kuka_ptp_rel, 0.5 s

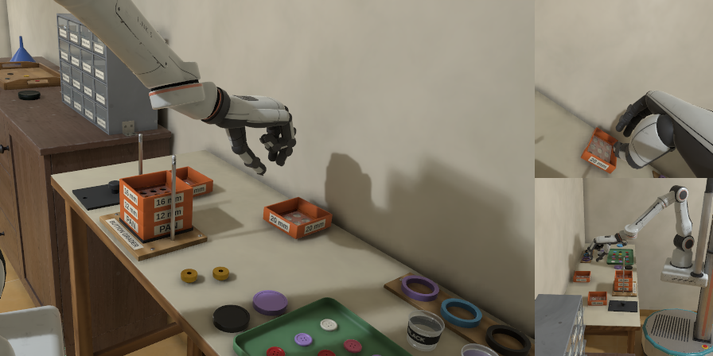R joints -42 8 119 -113 29 114, 601 378 966, 41 11 -90, 87 23 43, 21, tips 21 45 176, 34 88 178, 9 88 178, -14 57 94, -30 55 85. Torso joints 432. Base. Camera 179 -520 1331, 40 84 -38, 92 -39 9

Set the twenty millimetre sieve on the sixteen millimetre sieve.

PTP_REL {A1 3.60, A2 11.50, A3 -2.24, A4 -19.09, A5 1.20, A6 18.36}
GRIP(20.7)
